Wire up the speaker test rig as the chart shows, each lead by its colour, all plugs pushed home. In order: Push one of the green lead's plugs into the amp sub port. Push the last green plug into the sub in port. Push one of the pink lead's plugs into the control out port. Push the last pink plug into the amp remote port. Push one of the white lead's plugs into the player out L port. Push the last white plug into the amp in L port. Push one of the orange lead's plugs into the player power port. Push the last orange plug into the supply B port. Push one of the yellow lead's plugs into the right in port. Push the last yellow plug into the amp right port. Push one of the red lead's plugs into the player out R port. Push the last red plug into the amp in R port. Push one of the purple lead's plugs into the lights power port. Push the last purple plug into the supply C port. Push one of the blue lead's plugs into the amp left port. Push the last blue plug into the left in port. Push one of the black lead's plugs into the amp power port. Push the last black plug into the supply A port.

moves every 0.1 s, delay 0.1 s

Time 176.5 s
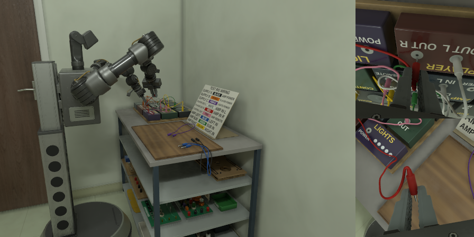C514 R466563659511587549598500478011e472484568 L441593744549587510478500598011e350520755

L500509499
L500514500500500500500
L500519500
L500516500
L500513500
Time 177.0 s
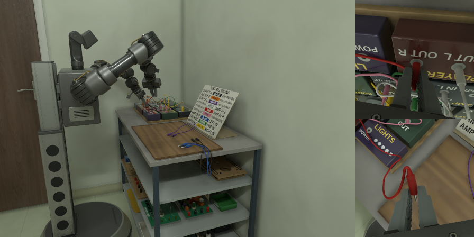C514 R466563659511587549598500478011e472484568 L441597744550586511479499598011e351522756

L500511500
L500510500
L500504500
L500499500
L500498500
L500497500
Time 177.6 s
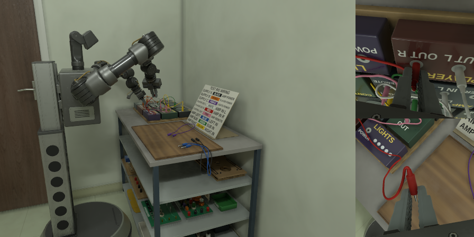C514 R466563659511587549598500478011e472484568 L441598744549587510479500598011e351523756

hold
hold
L500497500500500500510
L500497500500500500508
hold
L500498500501500499500
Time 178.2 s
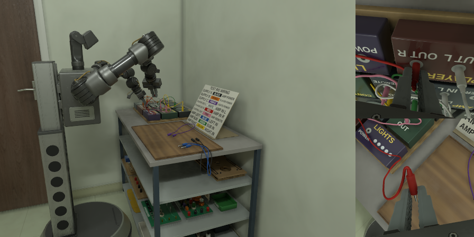C514 R466563659511587549598500478011e472484568 L441597744548587510479501598012e351522756

L497498499
L489486498
L480470496
L474459495
L472452494500500500507
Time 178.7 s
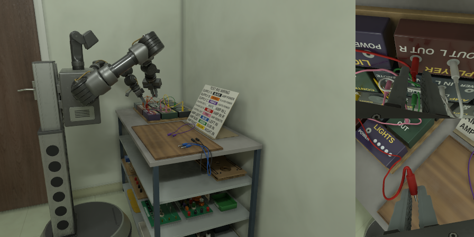C514 R466563659511587549598500478011e472484568 L437591743549586511479500598019e346521756

L474445493499500501500
L479440488496501501509e485482495
L494448471488505501500e497478494
L511460452478508502500e509480496
L526477440471511502500e520487498
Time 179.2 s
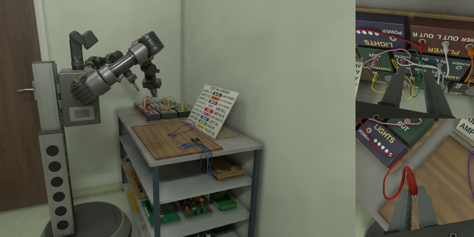C514 R466563659511587549598500478011e472484568 L427563736550587503482507598028e337515754

L534489436468512502500e527495500
L537493435467513502500e532501501
L536492435467513501500e535507501
L535491435467512500500e537514501
L535491436467512500500e542520500
